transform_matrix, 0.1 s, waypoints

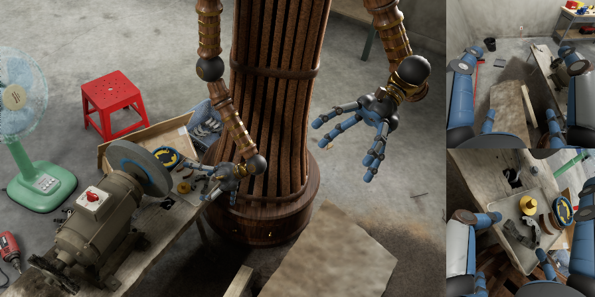R 285 -222 461, -8 -70 -71, -100 9 2, 111, tips 0 -66 179, 144 0 159, 1 65 179, -146 0 157. L 642 195 1145, 66 -56 -50, -13 -74 66, 195, tips 0 110 179, 110 0 179, 0 -110 179, -110 0 179. Base. Camera 1488 -30 2021, -67 -7 -74, -14 99 3
right matrix: -0.047 -0.996 -0.078 0.285 -0.707 0.088 -0.702 -0.222 0.706 0.022 -0.708 0.461; gripper: 0.111; thumb: 0.000 -0.066 0.179; index: 0.144 0.000 0.159; middle: 0.001 0.065 0.179; ring: -0.146 0.000 0.157
left matrix: 0.737 -0.130 0.663 0.642 0.373 -0.739 -0.560 0.195 0.563 0.661 -0.497 1.145; gripper: 0.195; thumb: 0.000 0.110 0.179; index: 0.110 0.000 0.179; middle: 0.000 -0.110 0.179; ring: -0.110 0.000 0.179
base: 0.000 0.000 0.000

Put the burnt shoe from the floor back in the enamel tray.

right matrix: -0.046 -0.996 -0.078 0.285 -0.707 0.088 -0.702 -0.222 0.706 0.023 -0.708 0.461; gripper: 0.101; thumb: 0.000 -0.061 0.179; index: 0.146 0.000 0.157; middle: 0.000 0.061 0.179; ring: -0.147 0.000 0.158
left matrix: 0.743 -0.124 0.658 0.642 0.374 -0.739 -0.560 0.195 0.556 0.662 -0.503 1.145
